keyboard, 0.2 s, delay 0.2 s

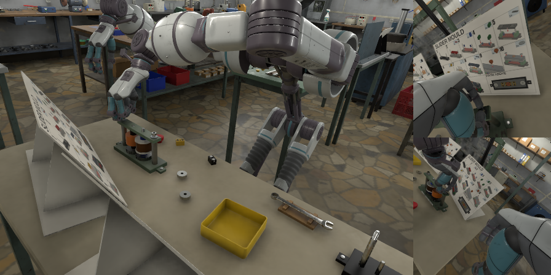R -396 310 1143, 0 100 0, -37 0 -93, 51, tips 21 22 153, 30 93 155, 6 94 154. L -247 400 852, -1 100 2, 39 -1 92, 0, tips 24 -44 132, 27 -72 135, 9 -56 78. Base. Camera 514, 3 47 88, 100 -7 0

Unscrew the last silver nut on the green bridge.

R> x1 L> w2 q24 thumb 0 -1 0 index 0 1 0
